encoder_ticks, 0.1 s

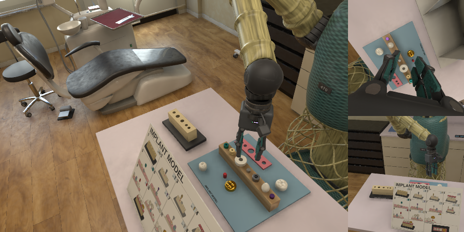R joints 135 7 57 100 -51 -59 20, 666 163 219, 12 7 -99, 78 -63 5, 40. Torso joints 584. Base. Camera 982 545 794, -20 -72 -66, -92 37 -12
3588,2131,2697,3186,1470,1382,2275,40,584,0,0,2048

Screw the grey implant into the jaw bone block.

3535,2135,2727,3189,1441,1345,2086,40,586,0,0,2048
